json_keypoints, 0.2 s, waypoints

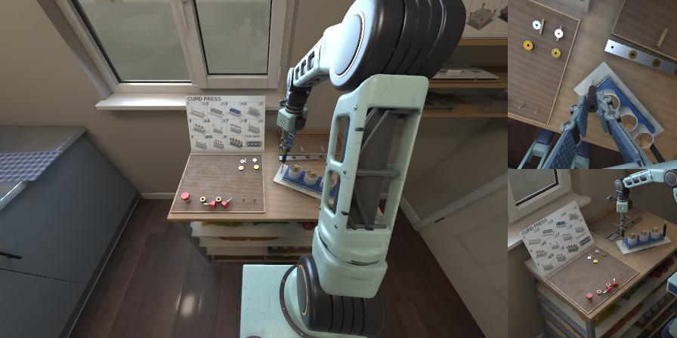R 544 0 1068, 0 0 -100, 59 -81 0, 17. Base. Camera -2 136 1561, 65 0 -76, 1 -100 0
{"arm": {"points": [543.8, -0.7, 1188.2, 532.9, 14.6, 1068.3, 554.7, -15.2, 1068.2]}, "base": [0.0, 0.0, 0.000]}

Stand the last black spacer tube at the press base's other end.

{"arm": {"points": [541.8, 0.4, 1123.9, 534.8, 11.2, 1003.8, 551.5, -11.8, 1004.1]}, "base": [-0.4, 0.3, 0.000]}
